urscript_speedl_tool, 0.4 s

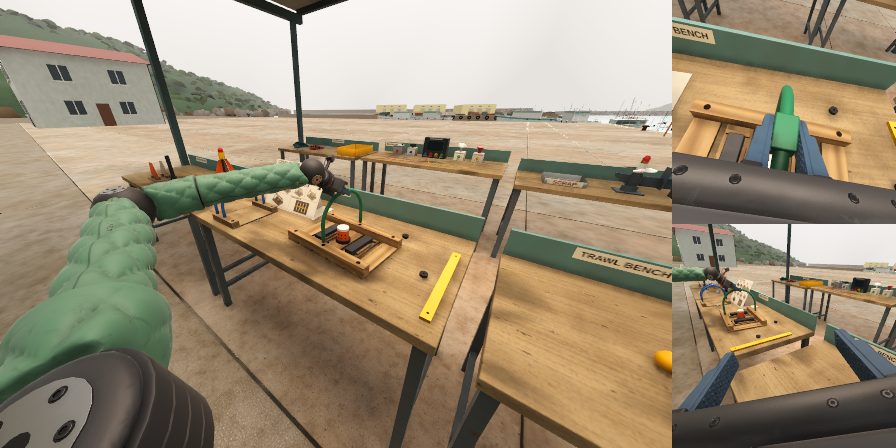R 679 185 55, -32 7 95, 91 -26 32, 110. L 36 297 883, 56 55 62, 74 0 -67, 23. Base. Head 37 26. Camera 539, 0 45 89, 100 0 0

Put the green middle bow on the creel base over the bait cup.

speedl(in_tool([0.000, 0.000, 0.000, 0.00, 0.00, 0.00]), a=5) # right
rq_move(0) # right
speedl(in_tool([-0.030, -0.002, 0.017, -0.01, 0.01, -0.02]), a=5) # left
rq_move(254) # left
set_base([0.000, 0.000, 0.000])
set_head([0.00, 0.00])
